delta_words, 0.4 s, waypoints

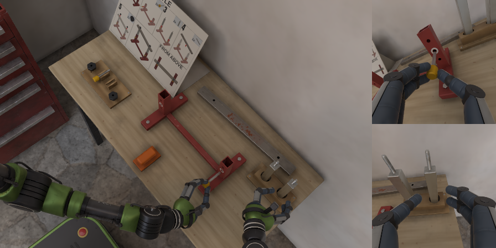R 327 1124 266, 67 47 57, 64 0 -76, 42, tips 0 -30 146, 12 29 147, -12 29 147. L 108 1186 318, 58 25 78, 57 56 -60, 10, tips 0 13 144, 12 -14 146, -12 -14 146. Base. Camera 1270, 4 91 42, 100 -4 0

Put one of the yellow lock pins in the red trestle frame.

R open 1t500500500i500501500m500501500 L right 6 away 4 ccw 1 tipleft 1 close 10t500487494i500514495m500513495 B500500500
